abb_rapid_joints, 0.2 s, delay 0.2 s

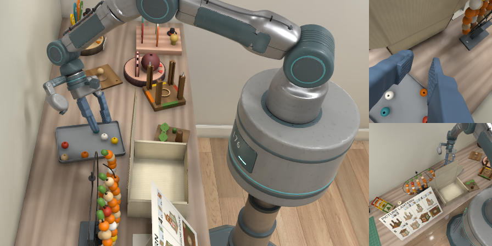R joints 35 74 63 21 78 22, 537 -250 181, -24 59 -78, 93 37 0, 29. Torso joints 426. Base. Camera 734 757 1218, -32 -64 -70, -93 35 10
MoveAbsJ [35.0,74.2,62.8,20.6,77.9,22.4], vmax, fine, tool0;
g_MoveTo 29.2;
Set_torso [425.6];
Set_base [0.0,0.0,0.0];

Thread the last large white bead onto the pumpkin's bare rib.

MoveAbsJ [40.5,84.2,52.6,17.4,76.0,11.0], vmax, fine, tool0;
Set_base [0.1,0.1,0.0];
